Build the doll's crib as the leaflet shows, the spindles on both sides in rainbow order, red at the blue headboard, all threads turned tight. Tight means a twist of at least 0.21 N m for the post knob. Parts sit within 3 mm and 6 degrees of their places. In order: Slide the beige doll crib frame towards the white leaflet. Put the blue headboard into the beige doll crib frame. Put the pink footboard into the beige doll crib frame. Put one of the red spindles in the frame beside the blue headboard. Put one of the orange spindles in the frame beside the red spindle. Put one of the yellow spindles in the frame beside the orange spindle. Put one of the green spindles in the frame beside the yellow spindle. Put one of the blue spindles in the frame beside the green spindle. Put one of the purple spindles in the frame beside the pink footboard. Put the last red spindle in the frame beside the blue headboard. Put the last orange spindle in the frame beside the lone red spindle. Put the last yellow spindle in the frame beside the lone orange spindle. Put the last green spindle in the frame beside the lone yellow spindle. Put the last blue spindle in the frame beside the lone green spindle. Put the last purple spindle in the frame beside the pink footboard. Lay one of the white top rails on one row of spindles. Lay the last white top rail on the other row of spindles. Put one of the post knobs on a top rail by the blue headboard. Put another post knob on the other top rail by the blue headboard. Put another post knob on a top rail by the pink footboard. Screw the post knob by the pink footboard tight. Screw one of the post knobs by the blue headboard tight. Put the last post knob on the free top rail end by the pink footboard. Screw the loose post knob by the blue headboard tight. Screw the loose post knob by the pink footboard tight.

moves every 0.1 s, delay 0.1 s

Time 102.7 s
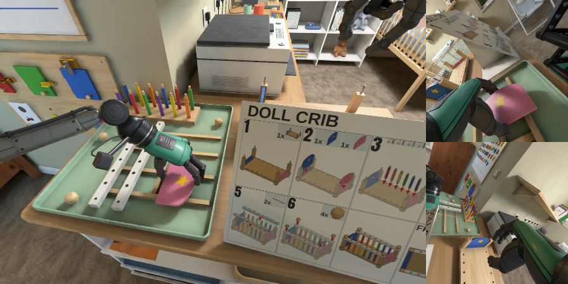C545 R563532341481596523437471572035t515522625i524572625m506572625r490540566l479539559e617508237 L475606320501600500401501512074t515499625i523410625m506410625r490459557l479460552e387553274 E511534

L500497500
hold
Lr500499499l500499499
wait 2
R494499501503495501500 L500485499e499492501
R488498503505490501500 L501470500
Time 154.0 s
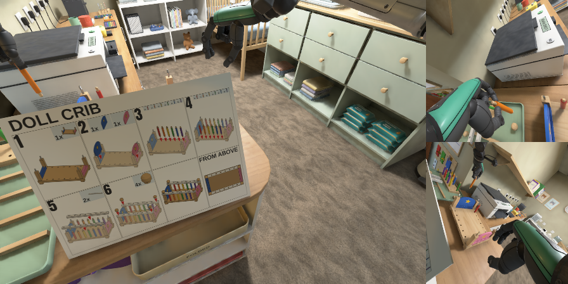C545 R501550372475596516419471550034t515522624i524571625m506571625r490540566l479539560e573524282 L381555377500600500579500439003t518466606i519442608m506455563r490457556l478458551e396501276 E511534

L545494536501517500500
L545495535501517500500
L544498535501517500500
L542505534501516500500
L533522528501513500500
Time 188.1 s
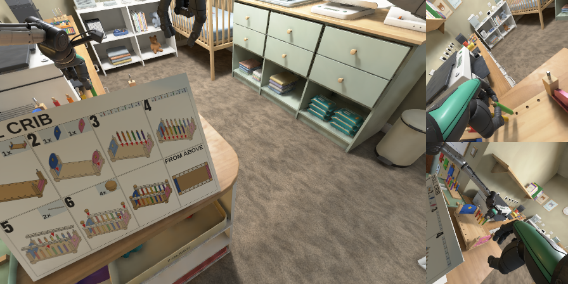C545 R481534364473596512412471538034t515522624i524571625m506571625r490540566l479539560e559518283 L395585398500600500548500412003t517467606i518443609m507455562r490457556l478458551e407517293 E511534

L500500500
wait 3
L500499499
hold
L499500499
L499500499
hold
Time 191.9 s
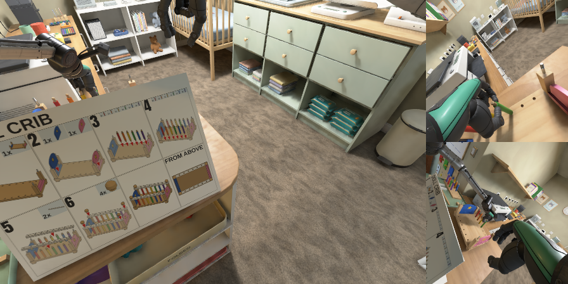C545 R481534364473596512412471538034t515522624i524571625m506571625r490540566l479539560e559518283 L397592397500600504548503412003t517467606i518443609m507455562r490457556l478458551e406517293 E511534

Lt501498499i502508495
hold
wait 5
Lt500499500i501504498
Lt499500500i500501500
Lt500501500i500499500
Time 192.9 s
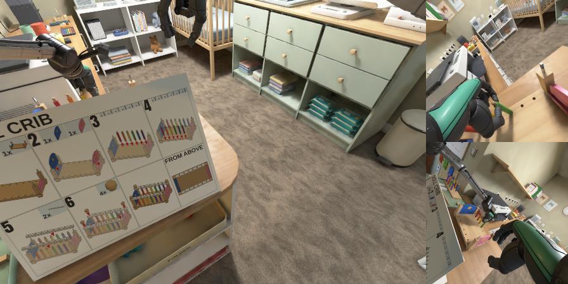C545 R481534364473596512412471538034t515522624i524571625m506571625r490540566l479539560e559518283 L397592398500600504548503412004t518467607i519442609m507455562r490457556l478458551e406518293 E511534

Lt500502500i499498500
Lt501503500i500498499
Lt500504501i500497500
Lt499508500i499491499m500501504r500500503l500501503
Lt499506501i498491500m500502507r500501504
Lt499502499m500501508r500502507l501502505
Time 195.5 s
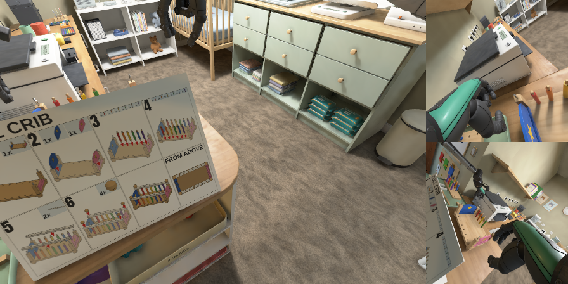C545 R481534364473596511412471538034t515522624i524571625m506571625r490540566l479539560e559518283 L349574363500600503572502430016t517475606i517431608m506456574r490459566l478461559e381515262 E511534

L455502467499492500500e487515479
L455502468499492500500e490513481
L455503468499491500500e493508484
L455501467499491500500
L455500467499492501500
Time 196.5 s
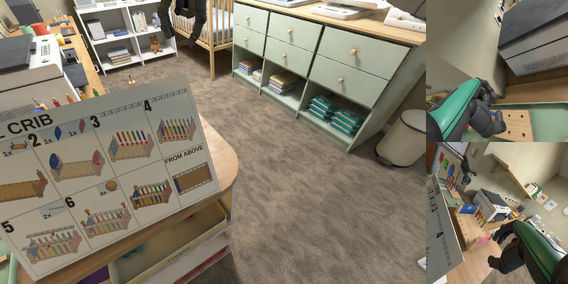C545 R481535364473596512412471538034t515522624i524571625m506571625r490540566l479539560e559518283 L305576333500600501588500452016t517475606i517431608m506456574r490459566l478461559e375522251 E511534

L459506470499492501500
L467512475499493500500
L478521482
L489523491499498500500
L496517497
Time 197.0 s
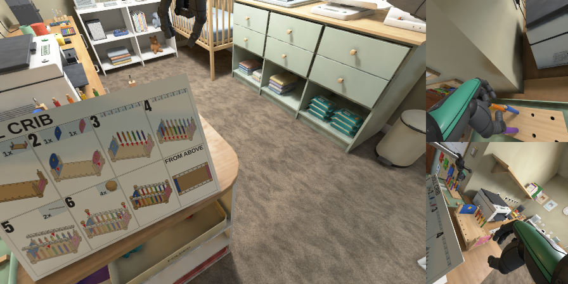C545 R481535364473596512412471538034t515522624i524571625m506571625r490540566l479539560e560518283 L291583322501600500592499460016t517475606i517431608m506456574r490459566l478461559e375532254 E511534

L499510500
L500504500500500501500e500497500
hold
hold
hold
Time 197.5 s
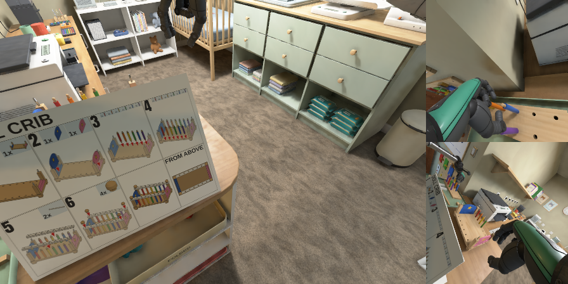C545 R481535364473596512412471538034t515522624i524571625m506571625r490540566l479539560e559518283 L291585322500600500592500460016t517475606i517431608m506456574r490459566l478461559e375533254 E511534

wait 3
L501499500
hold
L500499500
hold
hold
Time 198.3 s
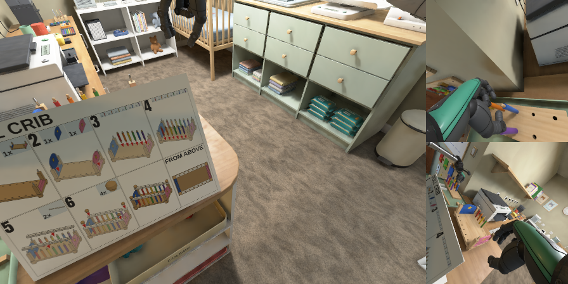C545 R481535364473596512412471538034t515522624i524571625m506571625r490540566l479539560e559518283 L291585322500600500592500460016t517475606i517431608m506456574r490459566l478461559e375533254 E511534

hold
L502506502
L504513504
L504519503
L502518501
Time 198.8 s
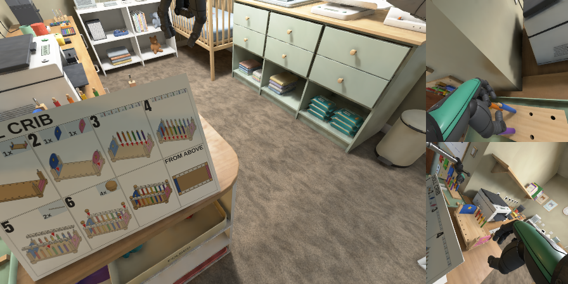C545 R481535364473596512412471538034t515522624i524571625m506571625r490540566l479539560e559518283 L292590323500600500592500461016t517475606i517431608m506456574r490459566l478461559e375535254 E511534

L501514500
L500509500
L500504500
hold
hold
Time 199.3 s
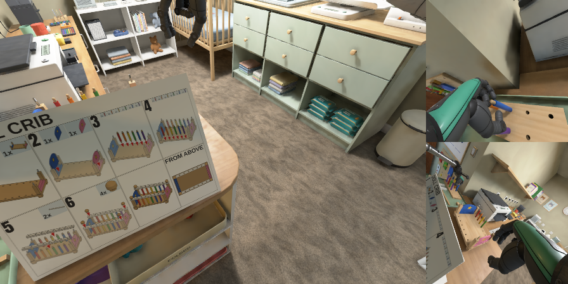C545 R481535364473596512412471538034t515522624i524571625m506571625r490540566l479539560e559518283 L292594323500600500592500461016t517475606i517431608m506456574r490459566l478461559e375537255 E511534

Lt500497500i500503499
Lt501495500i501505499
Li501505500
Li500505500
Li500505500
Lt500499500i501505500
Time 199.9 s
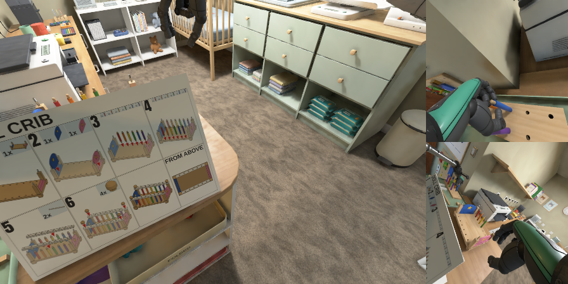C545 R481535364473596512412471538034t515522624i524571625m506571625r490540566l479539560e559518283 L292594324500600500592500461008t518470606i518437608m506456574r490459566l478461559e375537255 E511534

Lt500497500i501505500
Lt500496500i501505500
Lt500496500i500505500
Lt500499499i500501499
Lt500497498i500503497m500500498r500500498l501500498
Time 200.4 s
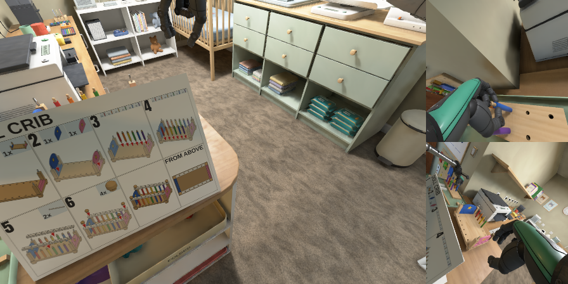C545 R481535364473596512412471538034t515522624i524571625m506571625r490540566l479539560e559518283 L292594324500600500592500461003t517468607i518443609m506456574r490459566l478461559e375537255 E511534

Lt501495497i501505496m500500497r500500497
Lt501496498i501505497m500500497l501500497
Lt500495498i501506497m500500497r500500497
Lm500500497r500500497l501500498
Lm500500497r500500497l500500498
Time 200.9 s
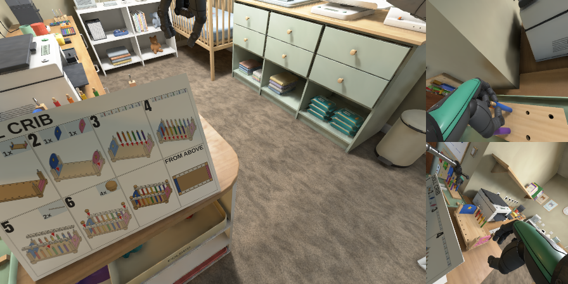C545 R481535364473596512412471538034t515522624i524571625m506571625r490540566l479539560e559518283 L292594324500600500592500461002t518467606i518442608m507456569r490460561l479461556e375537255 E511534

hold
Lm500500497r500500497l500500498
L500497499
L500493499m500500497r500499498l500499498
L500485500
L501476500
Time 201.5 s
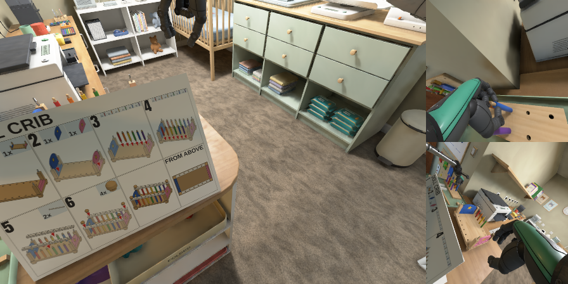C545 R481535364473596512412471538034t515522624i524571625m506571625r490540566l479539560e559518283 L292592323500600500592500461002t518466606i518442608m507456564r491459558l479460552e375535254 E511534

L500463500m500499499r499499499l500499499
L500451499e501476501
L502443500e503475501
L507441503500501500500r500499499l500499500
L517451511500503499500
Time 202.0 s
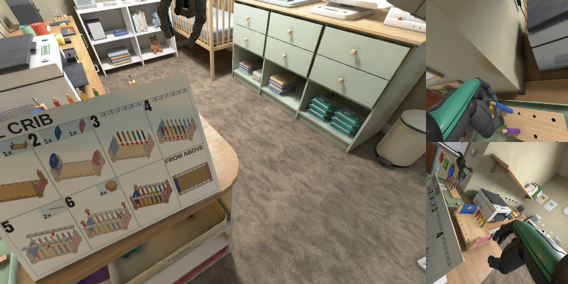C545 R481535364473596512412471538034t515522624i524571625m506571625r490540566l479539560e559518283 L293568324500600500592500460003t517466606i518442608m507455563r490458556l478459551e376525254 E511534

L530466521500506500500
L541481529500508500500
L546490533500509500500
L548495533500510499500
L549497534500510499500e503491501
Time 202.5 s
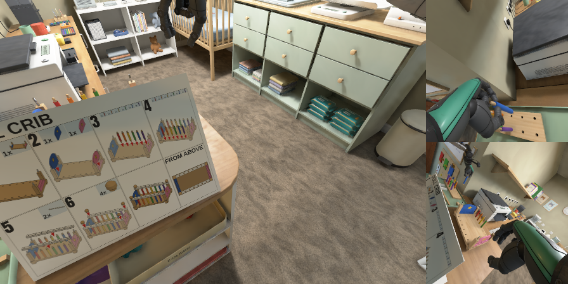C545 R481535364473596512412471538034t515522624i524571625m506571625r490540566l479539560e559518283 L312558337499600500586500448003t517466606i518442608m507455563r490457556l478458551e376519252 E511534

L549496534501510499500
L549497534500510500500
L549496534501510500500
L549496534501510499500
L549496534501510499500
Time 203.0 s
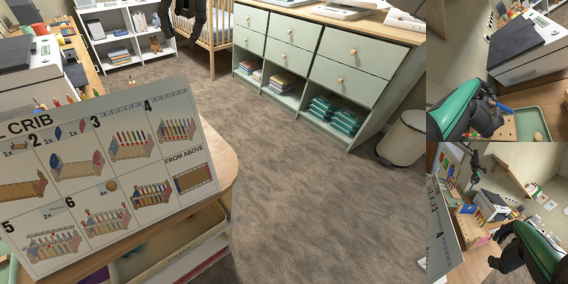C545 R481535364473596512412471538034t515522624i524571625m506571625r490540566l479539560e559518283 L334557353499600500577501436003t517466606i518442608m507455563r490457556l478458551e379514256 E511534

L549496534500509499500
L549496534500509500500
L549495534501510500500
L549495534501510500500
L548495534501510499500
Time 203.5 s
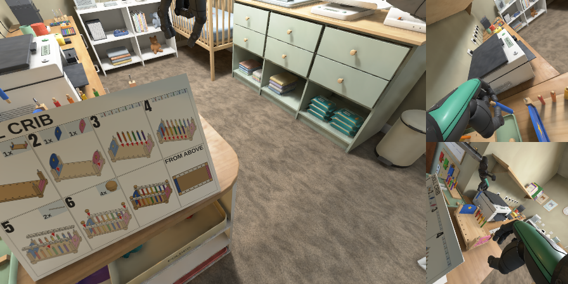C545 R481535364473596512412471538034t515522624i524571625m506571625r490540566l479539560e559518283 L359555370500600500565500424003t517466606i518442608m507455563r490457556l478458551e387507267 E511534

L548496533501510500500
L548496533501510500500
L549495533501509500500
L549495534501509499500
L549497534501510500500
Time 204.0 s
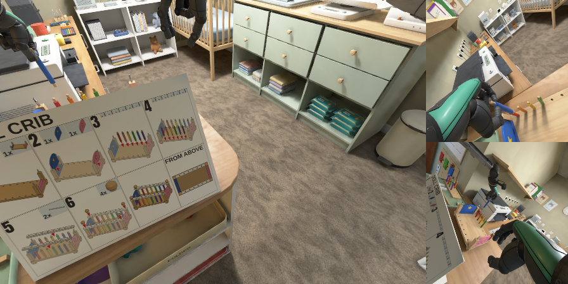C545 R481535364473596512412471538034t515522624i524571625m506571625r490540566l479539560e559518283 L384554387500600500552500414003t517466606i518442608m507455563r490457556l478458551e400504281 E511534

L548501533500510500500
L542512530500508500500
L532530523501506500500
L520545514501504500500
L508552506
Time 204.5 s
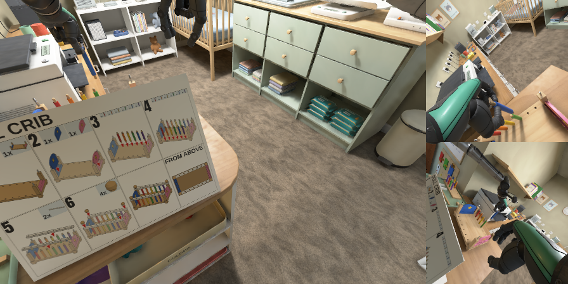C545 R481535364473596512412471538034t515522624i524571625m506571625r490540566l479539560e559518283 L405564401500600499538499408003t517466606i518442608m507455563r490457556l478458551e411510294 E511534

L501551502
L499544500
L500533500
L500521500
L500512499
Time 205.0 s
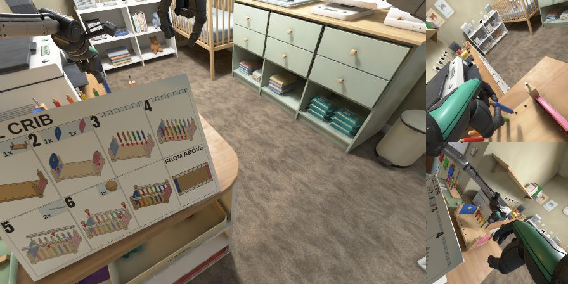C545 R481535364473596512412471538034t515522624i524571625m506571625r490540566l479539560e559518283 L406584402500600500538500408003t517466606i518442608m507455563r490457556l478458551e411517296 E511534

L500505499
hold
hold
L500500500
hold
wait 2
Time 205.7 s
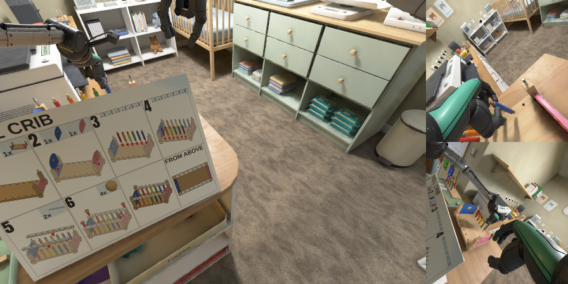C545 R481535364473596512412471538034t515522624i524571625m506571625r490540566l479539560e559518283 L406586402500600500538500408003t517466606i518442608m507455563r490457556l478458551e411518296 E511534

L500501500501500501500
L500503501502500502500
L500504501502500502500
hold
hold
L500499500500500501500
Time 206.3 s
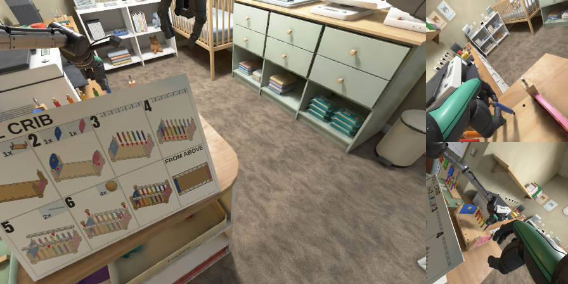C545 R481535364473596512412471538034t515522624i524571625m506571625r490540566l479539560e559518283 L406588402498600502538503408003t517466606i518442608m507455563r490457556l478458551e412518296 E511534

hold
hold
L499500499t500497499i501507496
hold
hold
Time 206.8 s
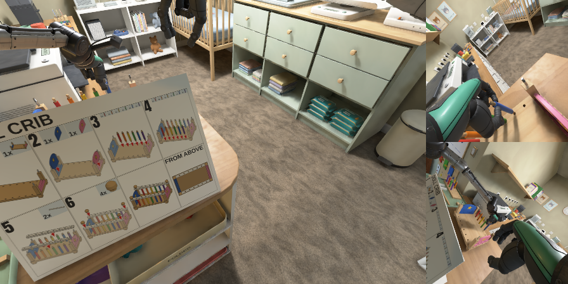C545 R481535364473596512412471538034t515522624i524571625m506571625r490540566l479539560e559518283 L405588402497600502538503408003t517466606i518442608m507455563r490457556l478458551e412518296 E511534

hold
L501501499
L501503499
L501504499
L500504499
L500504499
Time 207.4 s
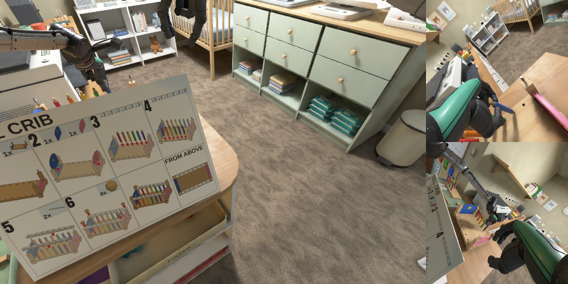C545 R481535364473596512412471538034t515522624i524571625m506571625r490540566l479539560e559518283 L406589402497600502538503408003t517466606i518442608m507455563r490457556l478458551e412518296 E511534

L500504500
L500503500
hold
hold
hold
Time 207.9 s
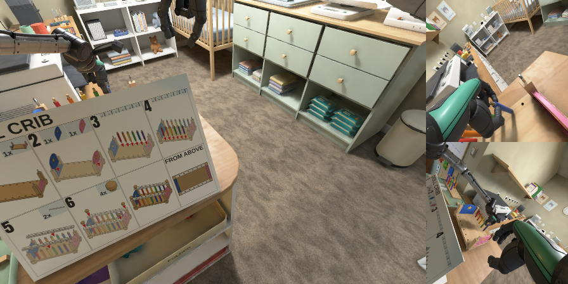C545 R481535364473596512412471538034t515522624i524571625m506571625r490540566l479539560e559518283 L406591402497600502538503408003t517466606i518442608m507455563r490457556l478458551e412519296 E511534

L500502500
L500504500
L500506500
L500505500
hold
L500501499
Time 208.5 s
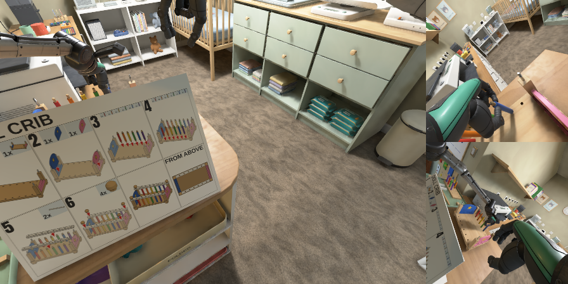C545 R481535364473596512412471538034t515522624i524571625m506571625r490540566l479539560e559518283 L406593402497600502538503408003t517466606i518442608m507455563r490457556l478458551e412520297 E511534

hold
L500501499
L500501500
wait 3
R502511501 Lt500498499i501504498
R504524503500501500500 Lt500499500i500501500
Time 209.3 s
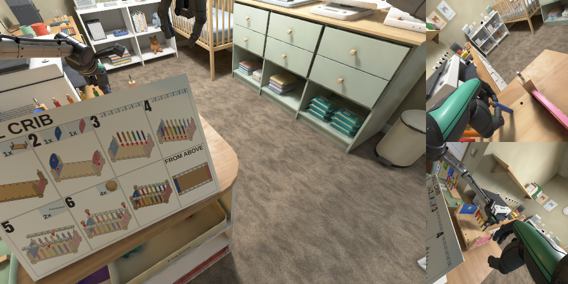C545 R481535364473596512412471538034t515522624i524571625m506571625r490540566l479539560e560519284 L406593402497600502538503408003t517466606i518442608m507455563r490457556l478458551e412520297 E511534

R508539505500503500500e517517502 Lt500501500i500499500
R509545507500504501500e518519501 Lt500502500i500498500
R510548507500503501500e516521500 L500500500t500503501i500498500
R508544506500503500500 L500494500t500504501i500497500
R507537504 L500476499t500508500i499491500m500501504r500500503l501502502
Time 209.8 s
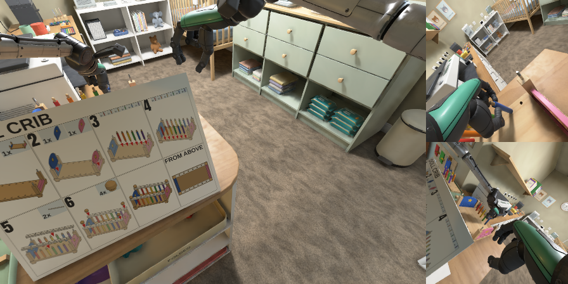C545 R485555367473595513414470542034t515522624i524571625m506571625r490540566l479539560e567528284 L406593402497600502538503408007t517469607i518440608m507455563r490457556l478458551e412519297 E511534

R506529503500502500500 L498456498t500505499m500502507r500501504l500501503
R504520502 L491449492500498499500m500501507r500503504l501502506
R503512501501501500500 L481458485500495499500m500500506r500501505
R501506500 L468475476500491499500r500501505l500500503
R500502500 L459490469500489499500m500500503r500500504l500500502
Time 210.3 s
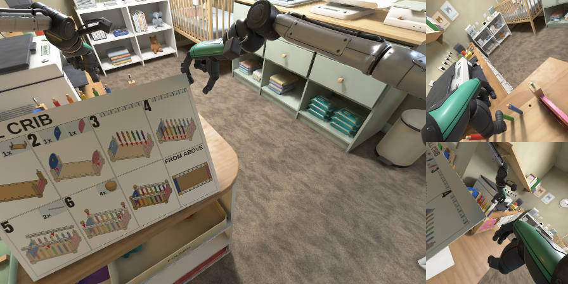C545 R488567368474595514415470544034t515522624i524571625m506571625r490540566l479539560e569533284 L399573397498600503544503410016t517475606i517431608m507457573r490460563l479461557e405510289 E511534

L454499465499487500500l500500502e474489473
L454501465499487499500e476492473
L454501465499487499500r500500501
L454501464499487499500
L454501465499487500500
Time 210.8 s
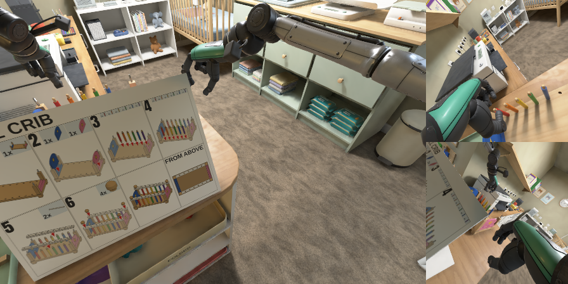C545 R487567368474595514415470544034t515522624i524571625m506571625r490540566l479539560e569533284 L378573381499600502561502421016t517475606i517431608m507457574r490460566l478461559e392507275 E511534

L454501465499487500500
L454501465499487500500
L454501465499488500500e483507474
L454501464500487500500e485506476
L454501464500487500500
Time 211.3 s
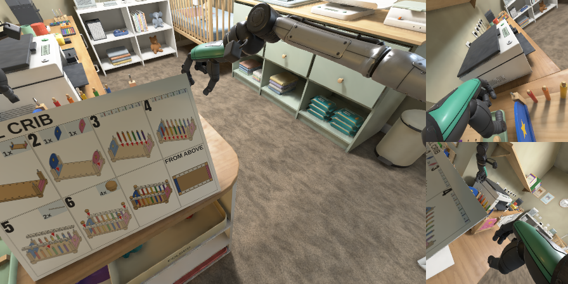C545 R487567368474595514415470544034t515522624i524571625m506571625r490540566l479539560e569533284 L355574364499600501577502436016t517475606i517431608m507457574r490460566l478461559e383510262 E511534

L454500465499487500500
L453500465499487500500
L453500465499487500500
L454500465499487500500e497499488
L454500464499487500500e498497491
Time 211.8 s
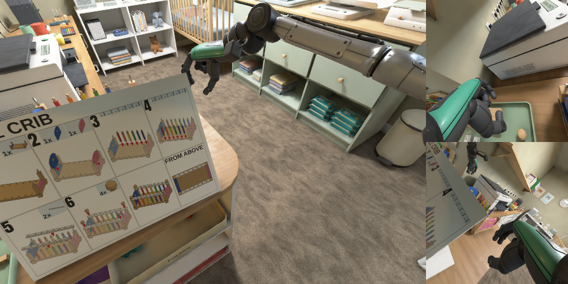C545 R488567368474595514415470544034t515522624i524571625m506571625r490540566l479539560e569533284 L331574346499600501589501455016t517475606i517431608m507457574r490460566l478461559e378513253 E511534

L454499464500487500500e498499492
L454500465500487500500e497504494
L454501465499487500500e498507498
L455500466499488500500
L458501467499488500500
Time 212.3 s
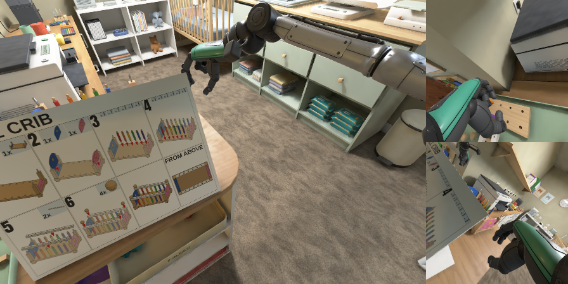C545 R488567368474595514415470544034t515522624i524571625m506571625r490540566l479539560e569533284 L308574329500600500597500476016t517475606i517431608m507457574r490460566l478461559e377515250 E511534

L464500472500490500500
L471500477500491500500
L479500484500494501500
L487500489499496501500
L494500495
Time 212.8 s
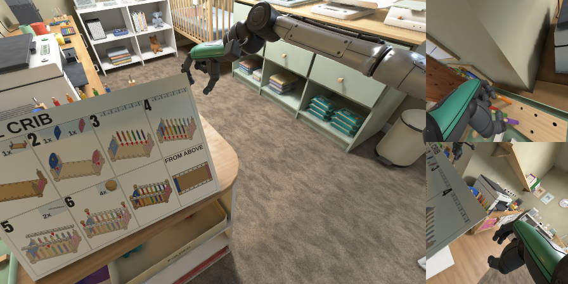C545 R488567368474595514415470544034t515522624i524571625m506571625r490540566l479539560e569533284 L293574317500600501600500491016t517475606i517431608m507457574r490460566l478461559e376521252 E511534

hold
hold
hold
B502498502
B510492507
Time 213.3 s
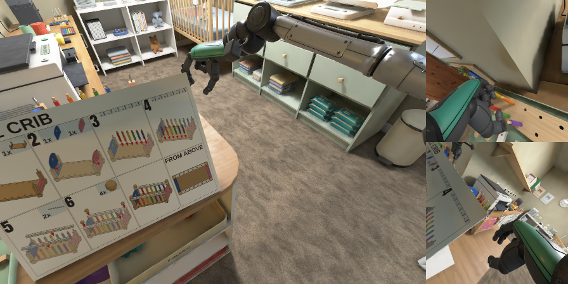C545 R488567368474595514415470544034t515522624i524571625m506571625r490540566l479539560e569533284 L292575317500600500600500492016t517475606i517431608m507457574r490460566l478461559e376521253 E511534

B519483514
B527477520
B529475522
B527477520
B520483515
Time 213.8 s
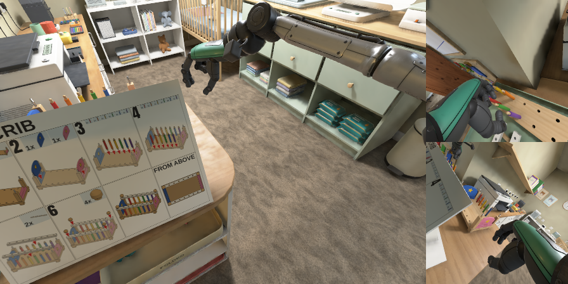C546 R487567368473595514415470544034t515522624i524571625m506571625r490540566l479539560e568533283 L292574316500600500600500492016t517475606i517431608m507457574r490460566l478461559e375521252 E511534

hold
hold
hold
hold
hold
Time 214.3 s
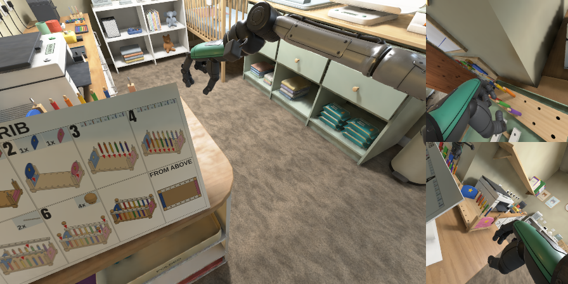C545 R488567368474595514415470544034t515522624i524571625m506571625r490540566l479539560e569533285 L292575317500600500600500492016t517475606i517431608m507457574r490460566l478461559e377521253 E511534

hold
hold
hold
hold
hold
